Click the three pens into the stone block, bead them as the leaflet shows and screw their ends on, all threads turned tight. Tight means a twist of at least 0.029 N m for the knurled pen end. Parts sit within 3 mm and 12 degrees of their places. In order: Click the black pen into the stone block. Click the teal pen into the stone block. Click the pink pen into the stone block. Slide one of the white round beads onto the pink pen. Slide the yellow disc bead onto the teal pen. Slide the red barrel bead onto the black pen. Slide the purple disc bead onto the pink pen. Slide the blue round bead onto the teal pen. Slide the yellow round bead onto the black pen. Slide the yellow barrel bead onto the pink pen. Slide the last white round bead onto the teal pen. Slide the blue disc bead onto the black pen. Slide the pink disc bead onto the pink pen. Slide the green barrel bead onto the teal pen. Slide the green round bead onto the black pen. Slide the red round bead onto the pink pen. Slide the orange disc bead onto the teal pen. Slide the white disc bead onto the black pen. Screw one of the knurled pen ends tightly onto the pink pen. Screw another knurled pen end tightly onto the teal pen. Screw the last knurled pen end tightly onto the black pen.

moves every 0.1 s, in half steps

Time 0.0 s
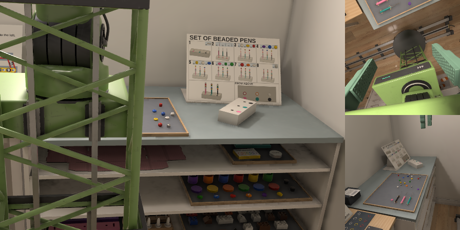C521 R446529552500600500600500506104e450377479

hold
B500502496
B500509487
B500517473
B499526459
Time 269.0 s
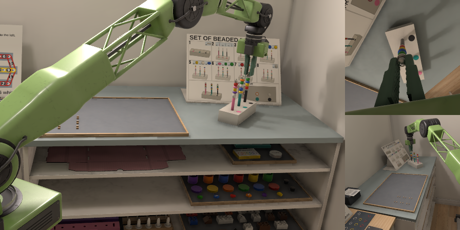C521 R585612655500600500581500442012e508538570

R501500502500584500500
R500500500502584499500
R498500501502582499500
R500500503500582500500
R501500502500584500500
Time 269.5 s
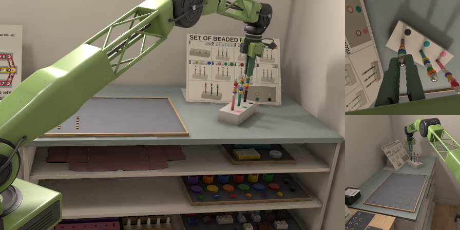C521 R585612655500600500518500402012e507538571

R501500502500584500500
R501500502500582500500
R501500502500582500500
R500500500500584500500
R500500500502584499500
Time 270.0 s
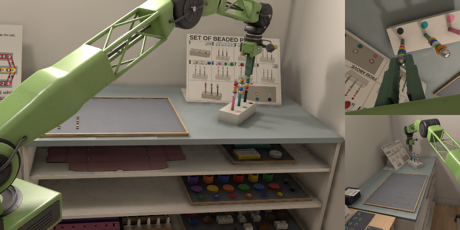C521 R585612655500600499444499417012e507538571

R501500502502582499500
R501500502500582500500
R501500502500584500500
R500500500500584500500
R500500500500582500500
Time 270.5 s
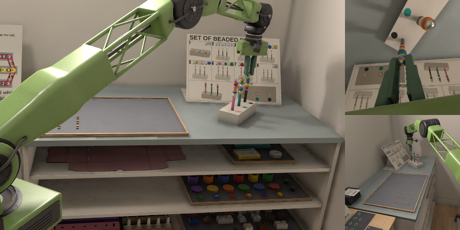C521 R585612655500600500402500479012e507538571

R501500502500582500500
R500500500502584499500
R500500500502582499500
R500500500500558500500
R501500502500526500500
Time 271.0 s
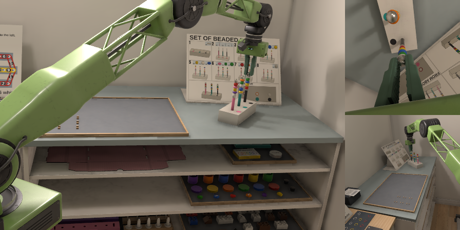C521 R585613655500600500412500547012e507538571

hold
hold
R500500500500500500508
hold
hold
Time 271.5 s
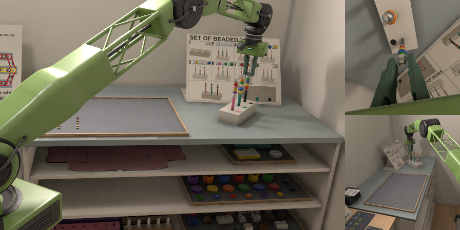C521 R585613655500600500413500550020e507538571

hold
R500500500500498500500
R500500500500474500500
R500500500500442500500
R500500500500422500500
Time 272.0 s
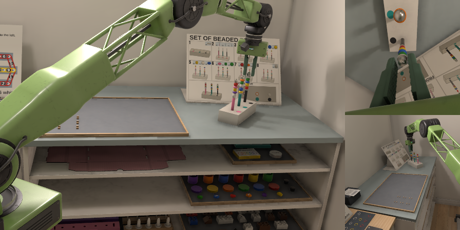C521 R585613655500600500403500524020e507538571

R500500500500418500500
R500500500500418500500
R500500500500416500500
R500500500500416500500
R500500500500418500500
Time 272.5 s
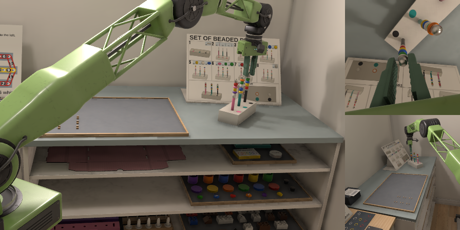C521 R585613655500600500414500449020e507538571

R500500500500418500500
R500500500500416500500
R500500500500416500500
R499500498500418500500
R499500498500418500500
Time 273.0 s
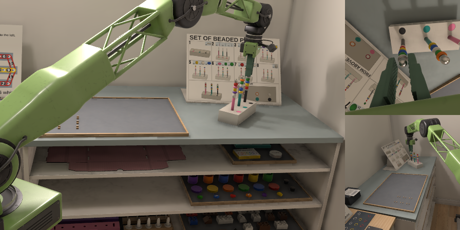C521 R585613655500600500473500404020e507537570

R500500500500416500500
R500500500500416500500
R500500500500416500500
R500498500500418500500
R500502500500418500500
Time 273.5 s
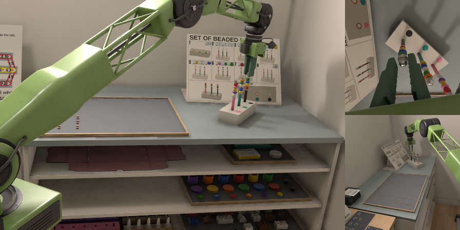C521 R585612655500600500548500412020e507537570

R500502500500416500500
R500498500500416500500
R500500500500418500500
R502500499500418500500
R502500499499416498500
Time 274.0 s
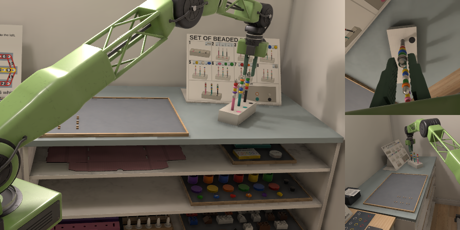C521 R585612655500600500593501463020e508538570

R500500500499416498500
R498500501500418500500
R500500500500418500500
R501500502500416500500
R501500502500416500500
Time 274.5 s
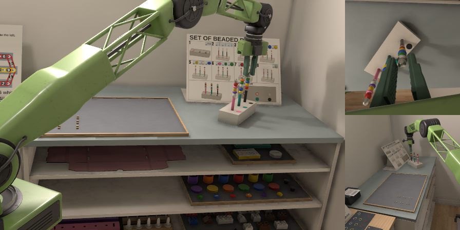C521 R585612655500600500589500546020e507538571

R500500500500418500500
R499500498500418500500
R500498500500416500500
R501500502500416500500
R500500500500416500500
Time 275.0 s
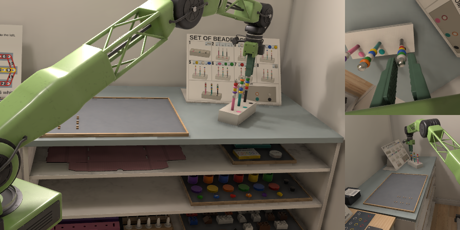C521 R586612655500600500532500595020e508538571

R500500500500418500500
R500500500500418500500
R500502500500416500500
R500500500500416500500
R500500500500420500500
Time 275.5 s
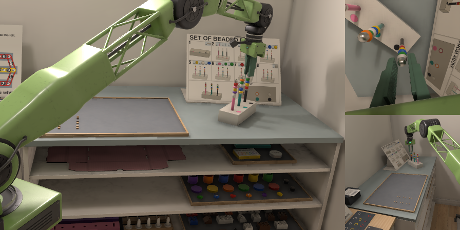C521 R586613655500600500457500590020e508538571

R498500501500448500500
hold
R500500500
R502500499500500500500
R500500500
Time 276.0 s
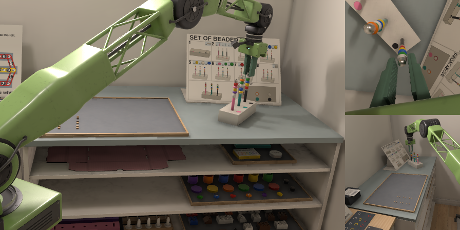C521 R586612655500600500443500583020e508538571

R500500500500500500490
hold
hold
hold
R500500500500504500500
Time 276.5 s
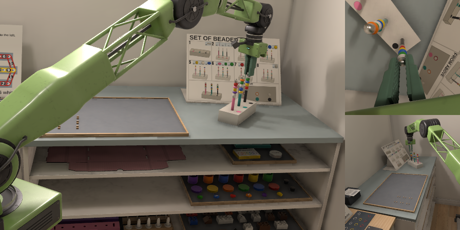C521 R586613655500600500444500583012e508538571

R500500500500530500497
R500500500500562500500
R500500500500580500500
R500500500500584500500
R500500500500584500500
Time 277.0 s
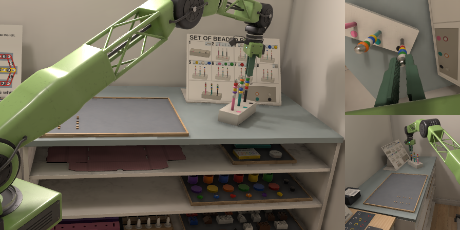C521 R586613655500600500501500600012e508538571

R500500500500584500500
R498500501500582500500
R498500501500582500500
R500500500500584500500
R501500502500584500500
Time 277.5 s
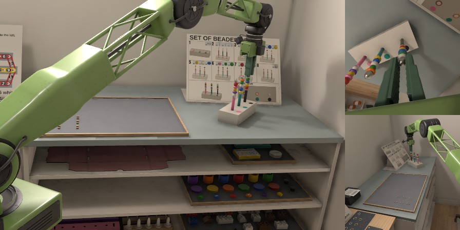C521 R586613655500600500571500571012e508538570

R500500503500582500500
R498500501500582500500
R498500501502584499500
R500500500502584499500
R500500503500582500500
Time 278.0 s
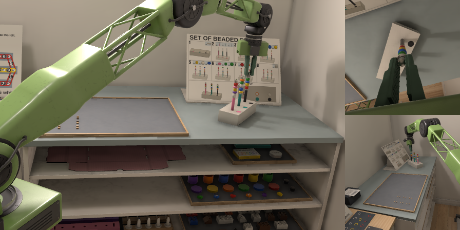C521 R585613655500600500600500502012e507537570

R500500503500582500500
R500500503500584500500
R500500500501584502500
R501500502501582502500
R501500502502582499500
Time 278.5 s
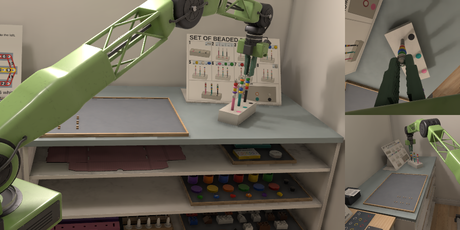C521 R585613655499600500573500432012e508538570

R500500503500584500500
R498500501500584500500
R501500502500582500500
R501500502500582500500
R501500502500584500500
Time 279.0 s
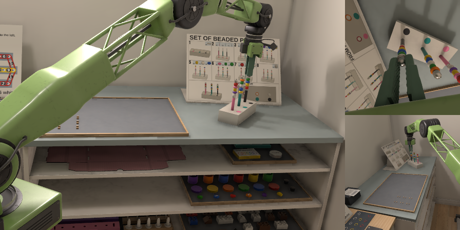C521 R585613655500600500505500400012e508538571

R501500502500584500500
R501500502500582500500
R501500502500582500500
R500500500502584499500
R500500500502584499500
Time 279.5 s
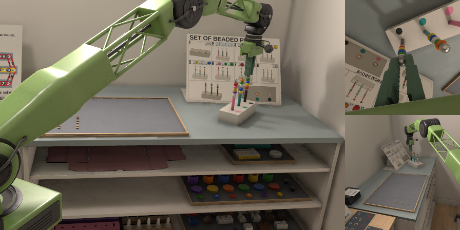C521 R585613655500600500440500420012e507538571

R501500502500582500500
R501500502500582500500
R501500502500584500500
R500500500500584500500
R501500502500582500500
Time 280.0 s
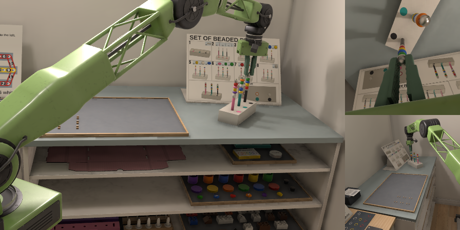C521 R585613655500600500400500492012e508538571

R500500500500582500500
R500500500500584500500
R500500500500576500500
R500500500500546500500
hold
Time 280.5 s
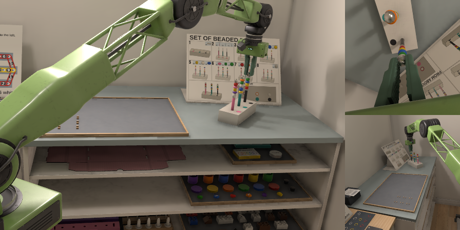C521 R585613655500600500413500549012e508538571

R500500500
hold
R500500500500500500508
hold
hold
hold
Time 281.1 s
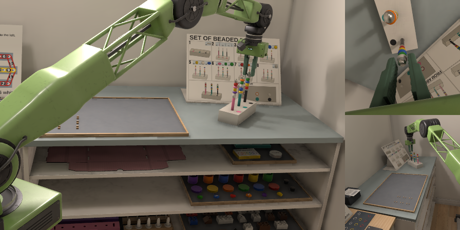C521 R585613655500600500413500549020e507538571

R500500500500492500500
R500500500500462500500
R500500500500432500500
R500500500500420500500
R500500500500418500500
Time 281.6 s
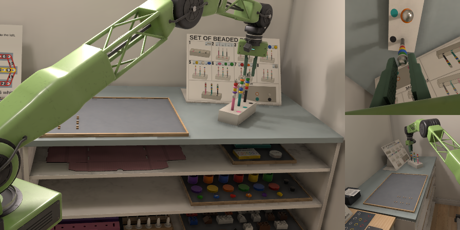C521 R585613655500600500400500510020e508538571

R500500500500416500500
R500500500500416500500
R500500500500418500500
R500500500500418500500
R500500500500416500500
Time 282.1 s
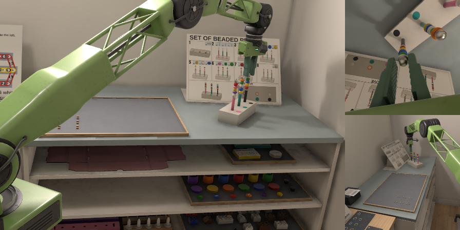C521 R585613655500600500422500438020e508538571

R499500498500416500500
R499500498500418500500
R500498500500418500500
R500500500500416500500
R500500500500416500500
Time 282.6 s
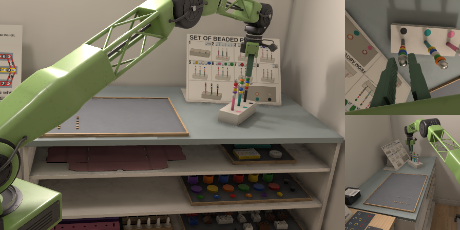C521 R585613655500600500487500401020e507538570

R500500500500418500500
R500500500500418500500
R500500500500416500500
R500500500500416500500
R500502500500418500500
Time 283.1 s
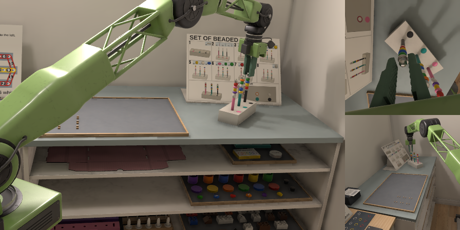C521 R585613655500600500560500420020e507538570

R500500500500418500500
R502498499500416500500
R502500499500416500500
R500500500500418500500
R500500500500418500500
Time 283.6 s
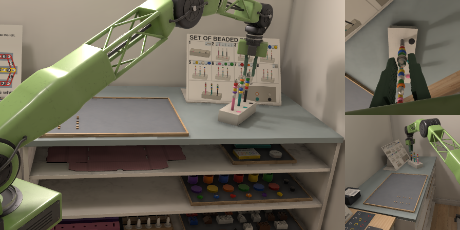C521 R585613655500600500599500484020e508538570

R500500500500416500500
R500500500500416500500
R500500500500418500500
R501502502500418500500
R501500502500416500500
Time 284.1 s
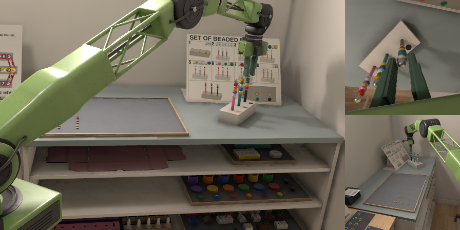C521 R586613655500600500582500557020e508538571

R500498500500416500500
R500500500500418500500
R500502500502418499500
R500500500502416499500
R500498500500416500500
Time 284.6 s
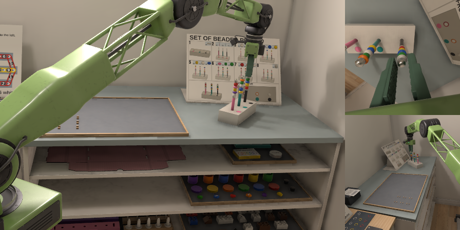C521 R586613655500600500519500598020e508538570

R501500502500418500500
R498502501500418500500
R497498500500418500500
R500500500500430500500
R500502500500460500500
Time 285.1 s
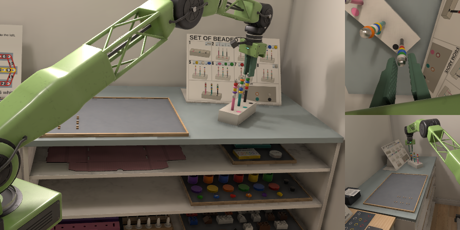C521 R585613655500600500448500586020e508538571

hold
hold
hold
R500500500500500500489
hold
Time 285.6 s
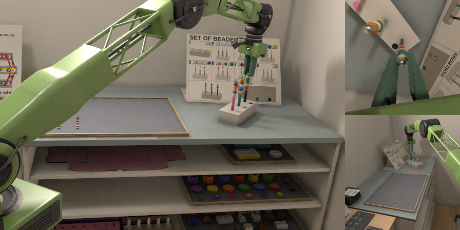C521 R585613655500600500443500583013e508538571

hold
hold
R500500500500514500500
R500500500500544500500
R500500500500570500500
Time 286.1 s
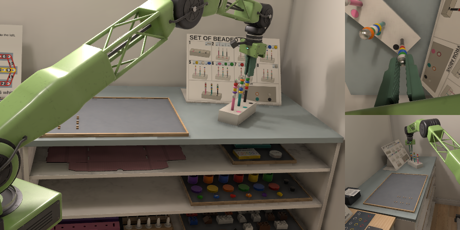C521 R585613655500600500462500593012e508538571

R500500500500582500500
R500500500500582500500
R500500500500582500500
R500500500500582500500
R500500500500582500500
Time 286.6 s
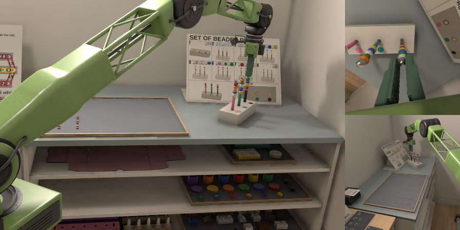C521 R586613655500600500536500593012e508538570

R500500500500582500500
R498500501500584500500
R498500501500584500500
R498500501500582500500
R500500500501582502500
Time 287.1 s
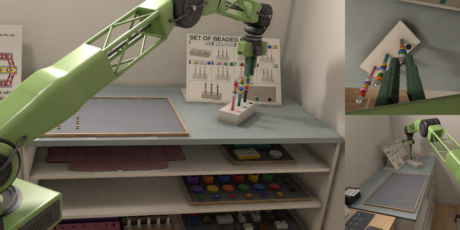C521 R585613655500600500591500542012e507537570

R501500502501582502500
R501500502500582500500
R498500501500582500500
R498500501500582500500
R500500503500582500500
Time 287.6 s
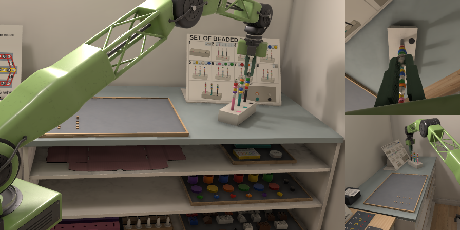C521 R585613655500600500595500468012e507537570

R500500503500582500500
R500500500501582502500
R500500500501582502500
R501500502500584500500
R501500502500584500500
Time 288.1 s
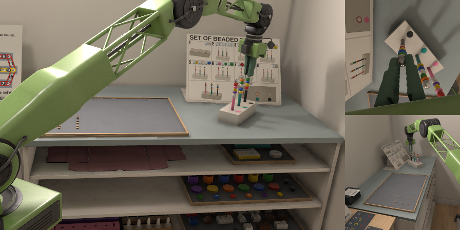C521 R585613655500600500546500411012e508538571

R501500502500582500500
R500500500500582500500
R498500501500582500500
R498500501500584500500
R498500501500584500500
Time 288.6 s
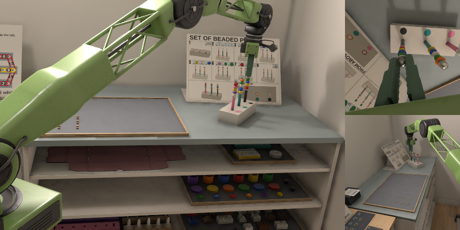C521 R585613655500600500472500404012e508538571

R500500500500582500500
R501500502500582500500
R501500502500582500500
R500500503500576500500
R500500500502546499500
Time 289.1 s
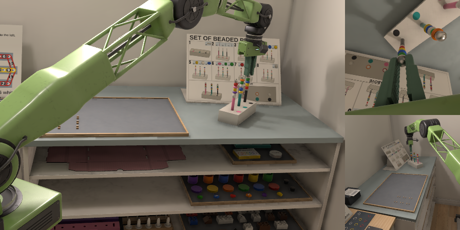C521 R585613655500600500416500446012e508538571

R500500500
R500500500500502500500
hold
hold
R500500500500500500512
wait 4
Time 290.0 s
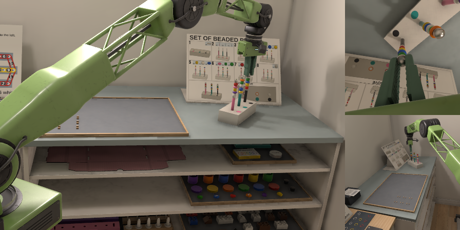C521 R585613655500600500415500448012e507538571

hold
hold
hold
R500494500
R500474500
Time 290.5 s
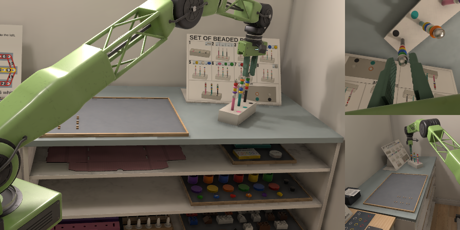C521 R585612655500600500415500448024e507538571

R498450501
R494422502
R488404505
R481398509
R475408511
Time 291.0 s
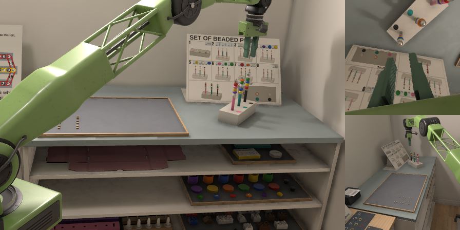C521 R583592656500600500415500448024e506536571

R479430510
R485450505
R494478502
hold
hold
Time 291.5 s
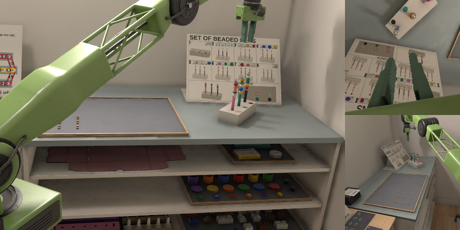C521 R579580658500600500415500448024e504536572

hold
hold
R500500500
hold
hold
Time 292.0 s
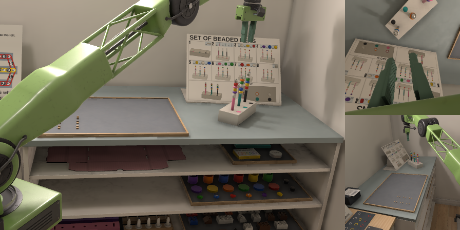C521 R579580658500600500415500448024e504536572

hold
hold
hold
hold
hold
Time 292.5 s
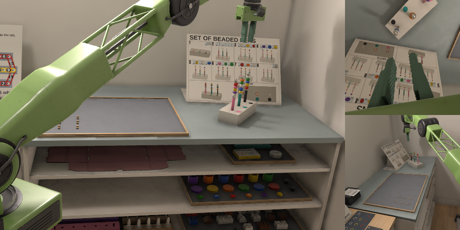C521 R579580658500600500415500448024e504536572

done
